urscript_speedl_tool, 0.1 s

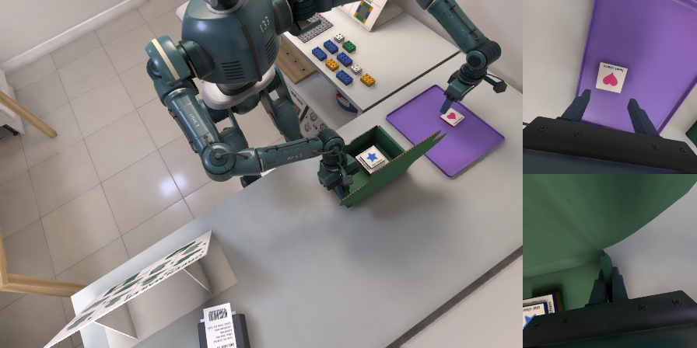R 128 913 358, 22 90 -37, -86 0 -52, 9. L 515 898 656, 1 100 1, -80 1 -60, 66. Base. Camera 1765, -13 89 44, 99 14 0

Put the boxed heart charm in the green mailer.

speedl(in_tool([0.000, 0.000, 0.000, 0.00, 0.00, 0.00]), a=5) # right
rq_move(245) # right
speedl(in_tool([0.075, -0.008, 0.090, 0.00, 0.00, 0.00]), a=5) # left
rq_move(101) # left
set_base([0.000, 0.000, 0.00])
